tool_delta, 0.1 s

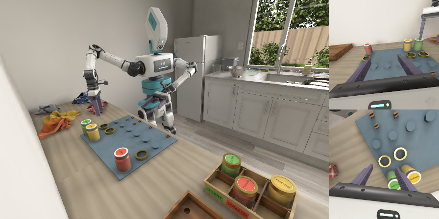R -485 419 949, 0 100 0, 18 0 -98, 82. L -134 397 905, -62 27 -74, -77 -1 64, 99. Base. Camera 1419, -3 42 91, 100 7 0

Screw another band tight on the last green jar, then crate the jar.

R500500505 L500500500 B500500500
